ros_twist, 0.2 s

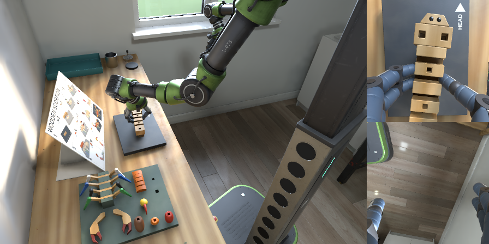R 646 -265 207, 0 0 -100, 100 0 0, 126, tips 0 -75 146, 12 74 147, -12 74 147. L 532 353 102, 24 -9 -97, -40 -92 -1, 32, tips 0 24 144, 12 -25 146, -12 -25 146. Base. Camera -266 764 851, 57 -49 -66, -63 -77 3

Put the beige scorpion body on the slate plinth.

right_twist: {linear: {x: 0.000, y: 0.000, z: 0.000}, angular: {x: 0.00, y: 0.00, z: 0.00}}
right_gripper: {position: 0.126}
right_thumb: {thumb_x: 0.000, thumb_y: 0.000, thumb_z: 0.000}
right_index: {index_x: 0.000, index_y: 0.000, index_z: 0.000}
right_middle: {middle_x: 0.000, middle_y: 0.000, middle_z: 0.000}
left_twist: {linear: {x: 0.020, y: 0.000, z: -0.039}, angular: {x: -0.01, y: -0.02, z: 0.14}}
left_gripper: {position: 0.017}
left_thumb: {thumb_x: 0.000, thumb_y: 0.000, thumb_z: 0.000}
left_index: {index_x: 0.000, index_y: 0.000, index_z: 0.000}
left_middle: {middle_x: 0.000, middle_y: 0.000, middle_z: 0.000}
cmd_vel: {linear: {x: 0.000, y: 0.000}, angular: {z: 0.00}}
